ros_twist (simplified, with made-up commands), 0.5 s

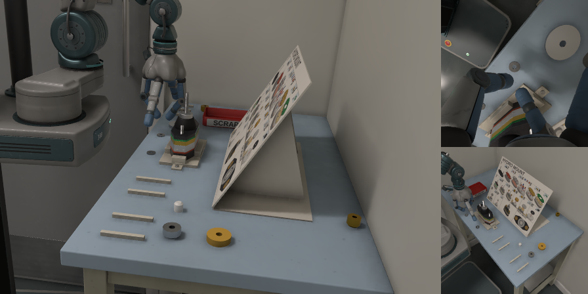R 306 140 66, 0 0 -100, 98 -20 0, 12, tips 0 -15 157, 124 0 138, 0 15 157, -124 0 138. Base. Camera 395 -987 430, 6 93 -37, 100 -3 7

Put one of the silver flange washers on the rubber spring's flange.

twist: {linear: {x: -0.010, y: 0.016, z: -0.028}, angular: {x: 0.00, y: 0.01, z: 0.40}}
gripper: {position: 0.012}
thumb: {thumb_x: 0.000, thumb_y: 0.000, thumb_z: 0.000}
index: {index_x: 0.000, index_y: 0.000, index_z: 0.000}
middle: {middle_x: 0.000, middle_y: 0.000, middle_z: 0.000}
ring: {ring_x: 0.000, ring_y: 0.000, ring_z: 0.000}
cmd_vel: {linear: {x: 0.000, y: 0.000}, angular: {z: 0.000}}
